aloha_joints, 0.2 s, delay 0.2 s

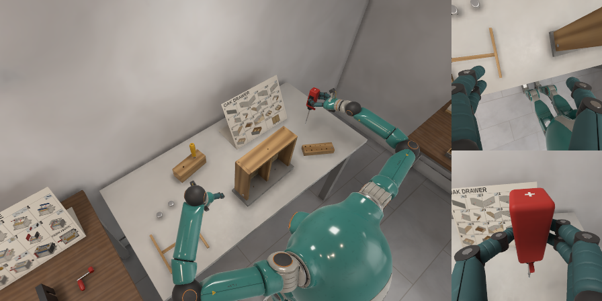R joints 13 90 9 94 -98 27 -79, 602 -537 310, 93 6 -35, 5 -100 -4, 34, tips 0 -22 143, 12 29 148, -12 29 148. L joints 80 93 -35 114 -68 88 -54, 435 281 325, 20 -28 -94, -22 -95 24, 117, tips 0 67 147, 12 -67 147, -12 -68 148. Torso joints 451. Base. Camera -43 533 1403, 48 -35 -80, -61 -79 -2
[1.388, 1.623, -0.612, 1.982, -1.180, 1.538, -0.946, 0.93, 0.000, 0.067, 0.147, 0.012, -0.067, 0.147, -0.012, -0.068, 0.148, 0.235, 1.567, 0.155, 1.637, -1.712, 0.468, -1.382, 0.27, 0.000, -0.022, 0.143, 0.012, 0.029, 0.148, -0.012, 0.029, 0.148, 0.451, 0.000, 0.000, 0.000]

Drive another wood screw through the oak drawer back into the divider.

[1.633, 1.234, -0.744, 1.842, -1.304, 1.758, -1.174, 0.83, 0.000, 0.057, 0.147, 0.012, -0.056, 0.148, -0.012, -0.058, 0.148, 0.769, 1.552, -0.091, 1.511, -1.459, 0.770, -1.528, 0.15, 0.000, 0.018, 0.116, 0.012, -0.009, 0.131, -0.012, -0.009, 0.133, 0.451, 0.000, 0.000, 0.000]
